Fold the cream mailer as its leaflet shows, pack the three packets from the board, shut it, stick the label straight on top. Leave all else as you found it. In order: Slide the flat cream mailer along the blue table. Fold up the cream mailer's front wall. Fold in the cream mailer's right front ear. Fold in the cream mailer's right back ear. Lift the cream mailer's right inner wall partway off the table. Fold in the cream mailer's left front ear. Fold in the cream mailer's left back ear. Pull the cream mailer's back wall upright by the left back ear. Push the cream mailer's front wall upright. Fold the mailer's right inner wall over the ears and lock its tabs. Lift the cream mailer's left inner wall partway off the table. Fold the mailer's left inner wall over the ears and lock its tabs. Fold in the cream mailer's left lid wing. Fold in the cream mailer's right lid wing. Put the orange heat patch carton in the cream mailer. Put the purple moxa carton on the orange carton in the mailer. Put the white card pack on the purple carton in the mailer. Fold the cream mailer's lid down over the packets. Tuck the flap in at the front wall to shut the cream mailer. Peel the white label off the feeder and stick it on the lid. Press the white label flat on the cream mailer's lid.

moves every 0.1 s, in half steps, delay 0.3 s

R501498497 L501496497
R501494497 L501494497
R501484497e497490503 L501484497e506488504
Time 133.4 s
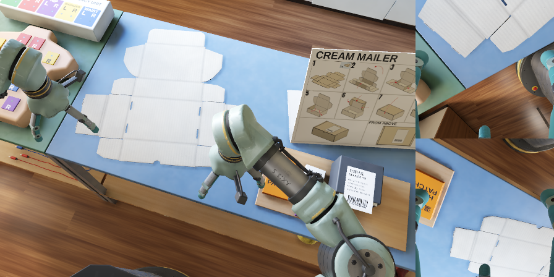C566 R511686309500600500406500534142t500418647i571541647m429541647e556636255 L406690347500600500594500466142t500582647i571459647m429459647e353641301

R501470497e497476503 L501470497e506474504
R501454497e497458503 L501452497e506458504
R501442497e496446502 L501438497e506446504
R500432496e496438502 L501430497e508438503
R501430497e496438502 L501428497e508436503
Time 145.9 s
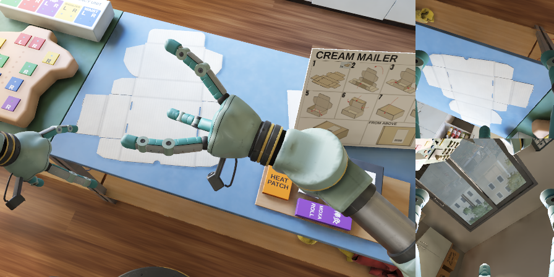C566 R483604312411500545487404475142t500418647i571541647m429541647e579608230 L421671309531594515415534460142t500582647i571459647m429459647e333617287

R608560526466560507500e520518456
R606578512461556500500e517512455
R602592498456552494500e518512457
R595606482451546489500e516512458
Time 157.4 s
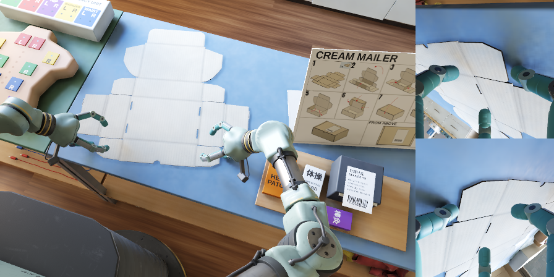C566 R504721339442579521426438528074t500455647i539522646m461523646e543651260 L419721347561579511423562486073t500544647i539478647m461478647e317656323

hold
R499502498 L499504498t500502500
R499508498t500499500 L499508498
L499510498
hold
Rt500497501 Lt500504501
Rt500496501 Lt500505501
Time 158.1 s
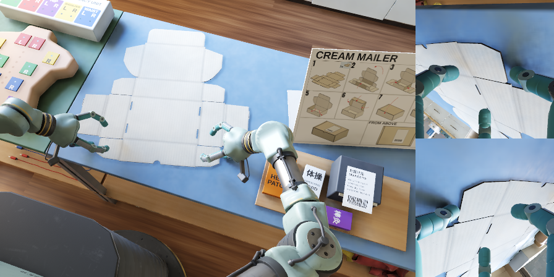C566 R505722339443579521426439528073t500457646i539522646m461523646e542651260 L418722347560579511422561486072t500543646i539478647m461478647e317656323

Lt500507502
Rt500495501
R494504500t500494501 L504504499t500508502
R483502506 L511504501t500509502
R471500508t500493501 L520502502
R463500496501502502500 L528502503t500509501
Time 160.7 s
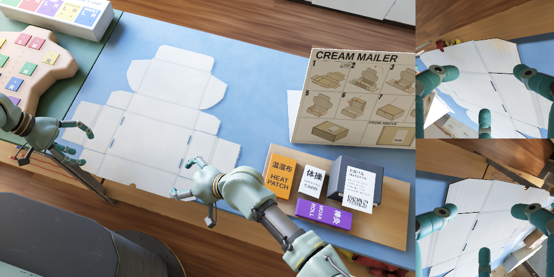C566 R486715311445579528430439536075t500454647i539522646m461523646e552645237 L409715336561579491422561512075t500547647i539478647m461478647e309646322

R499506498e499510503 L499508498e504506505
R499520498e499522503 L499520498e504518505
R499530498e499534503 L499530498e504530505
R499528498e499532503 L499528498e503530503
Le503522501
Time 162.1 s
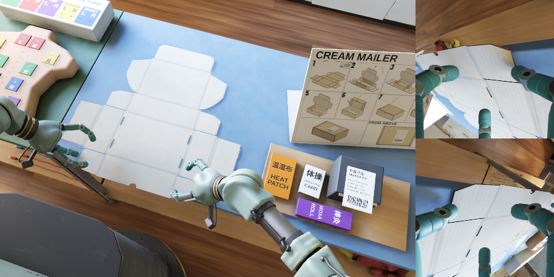C566 R486719311445579528430439536074t500455646i539522646m461523646e553650237 L409719336561579491422562511074t500545647i539478647m461478647e309650322

hold
hold
hold
hold
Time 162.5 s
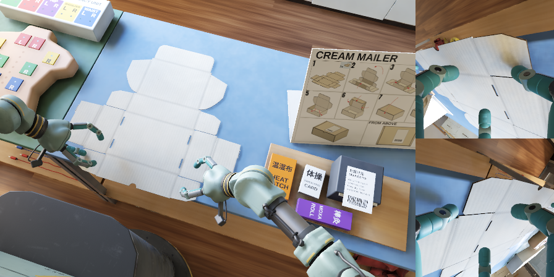C566 R493720313444579527430438536074t500455646i539522646m461523646e558650240 L415720337561579491422561511074t500545647i539478647m461478647e314650322

hold
R504502501
hold
hold
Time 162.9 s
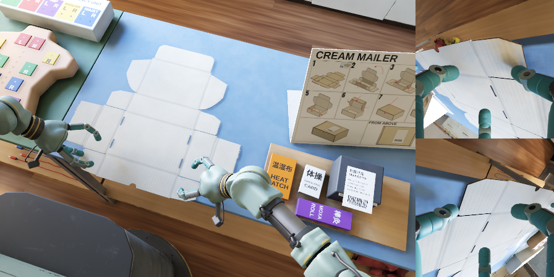C566 R490719312445579527429439535074t500455646i539522646m461523646e558650239 L413719336561579492422562511074t500545647i539478647m461478647e314650321

hold
hold
L499498498
hold
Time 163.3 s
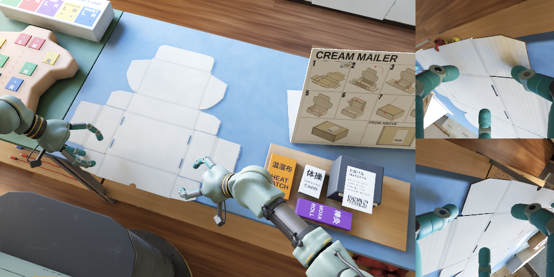C566 R491719312445579527430439536074t500455646i539522646m461523646e558650240 L414719336561579492422562511074t500545647i539478647m461478647e314650322

hold
E500502
E502508
E504514
E505514
hold
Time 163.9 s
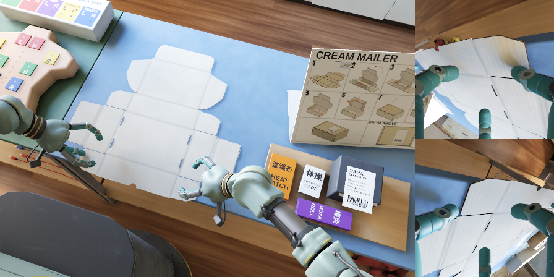C566 R491719312445579527430439536074t500455646i539522646m461523646e558650240 L414720336561579492422562511074t500545647i539478647m461478647e314650322

hold
hold
hold
hold
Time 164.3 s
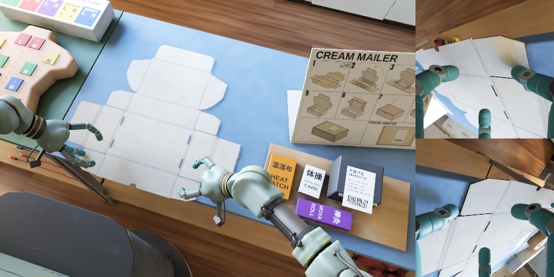C566 R491719312445579527430439536074t500455646i539522646m461523646e558650240 L414720336561579492422562511074t500545647i539478647m461478647e314650322

hold
R482488501502504501500 L521498514500494513500t500502500i502498500m498499500
R466478504504508505500 L545496532499486525500t500511500i510494500m490494500
R450470507504512507500 L567496549498480536500t500519500i517490500m483490500
R447466510505514509500 L574496557498478542500t500522500i521488500m479488500
R444466509505514509500 L577494560499478544500t500518500
R444466509507514508500 L577496560501478544500t500514499
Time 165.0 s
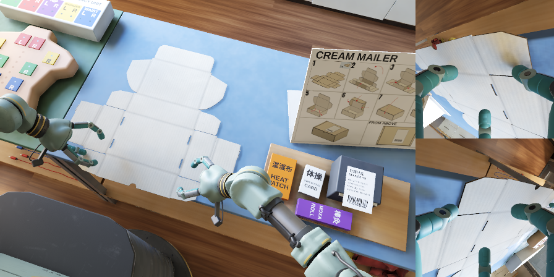C566 R489718313445578529430438536074t500455646i539522646m461523646e558650240 L416720338558581493419558509079t500548647i541476647m459476647e317650324

R445470504507512508500 L577496560500478542500t500509498
R444474502507510508500 L576496556500478542500t500501500
R445480498505506509500 L576496556499478544500
R446486495505502511500 L576496556498478542500t500497501
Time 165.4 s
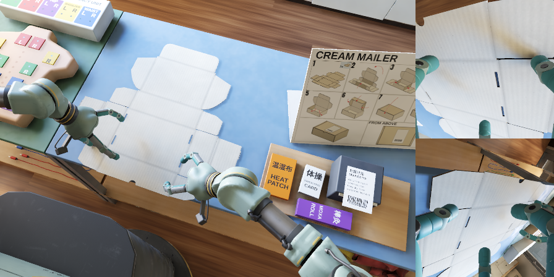C566 R481713315444575535436434540074t500455646i539522646m461523646e557652241 L427720347538592497408538498126t500572647i561465647m439465647e337648337

R447494489505498511500 L570502552500480540500
R448500487507496510500 L560510547500482534500
R449504482508494512500 L543528531501488525500
R447510478508490512500 L524544516
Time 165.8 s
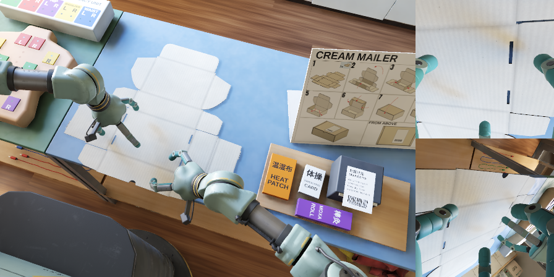C566 R471710315441571539442429540074t500455646i539522646m461523646e555657243 L440720358514599499402513485128t500573647i562464647m438464647e368642345

R449516476508488512500 L508554506502496506500
R450520471508484512500 L500552500
R451524471508484512500 L498536501
R451524471508482512500 L495528497m499499500
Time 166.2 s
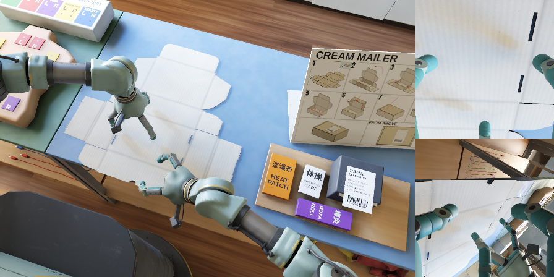C566 R465711313436566540445425536074t500455646i539522646m461523646e553660243 L446724363501600500402501479127t500572647i562464647m438464647e381643344

R452526473506482513500 Lt500499500m499499500
R455526476506484513500
R466518483505488509500 Li500498500m499498500
Lt500498501i499498500
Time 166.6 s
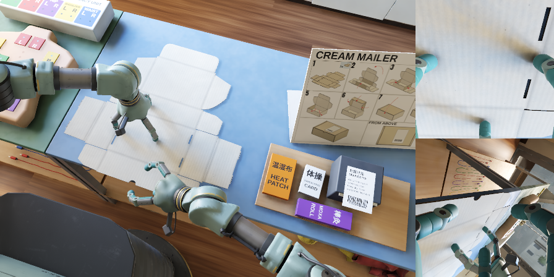C566 R457714308429560537447420528074t500455646i539522646m461523646e551664242 L447727363501600501403501478128t500573646i563465646m438465647e383645343

R491502497 Li499497500
Li499497501m498497500
Lt500497501
hold
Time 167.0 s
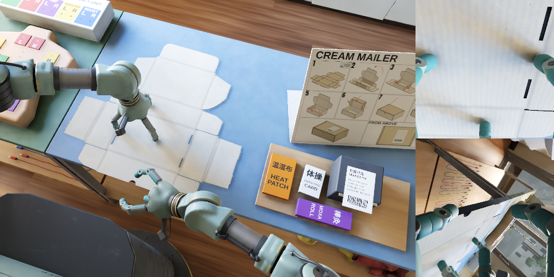C566 R451717305423555533450416521074t500455646i539522646m461523646e549667243 L447727363501600501403501477128t500573646i563465646m438465647e383646343

Lt500497501i499496501
Lm498497500
Lm498496500
R499500502 Lt500497501
